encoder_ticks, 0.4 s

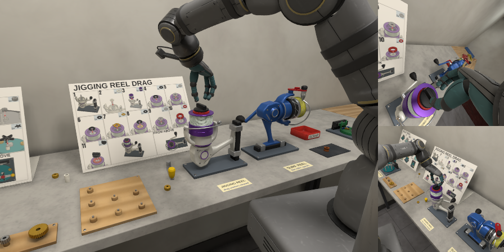R joints -65 28 -35 80 -21 81 99, 466 203 241, 0 0 -100, 47 -88 0, 28, tips 13 20 104, 20 61 105, 5 61 105. Torso joints 528. Base. Camera -198 400 390, 92 -22 -33, -23 -97 -1
1306,2370,1647,2953,1808,2965,3176,28,13,20,104,20,61,105,5,61,105,528,0,0,2048

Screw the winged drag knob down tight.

1324,2125,1697,3240,1709,2560,2726,16,13,24,103,20,57,104,5,57,104,528,0,0,2048
